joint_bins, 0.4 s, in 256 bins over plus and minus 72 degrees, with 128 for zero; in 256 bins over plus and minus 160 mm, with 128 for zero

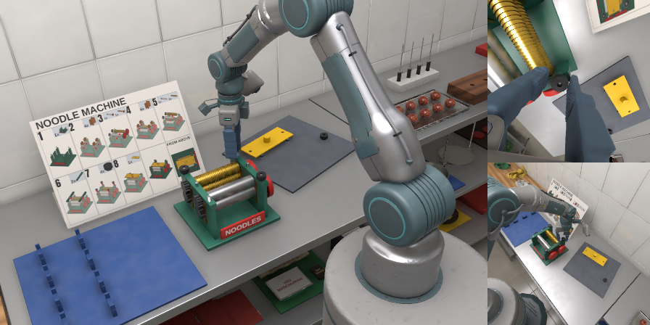R joints 6 34 98 -1 48 136, 597 -65 145, 1 -2 -100, 63 -78 2, 34. Torso joints 233. Base. Camera -326 705 928, 62 -54 -57, -68 -73 -5

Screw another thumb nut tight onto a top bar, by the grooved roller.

127 127 130 131 123 43 96 128 128 128 128
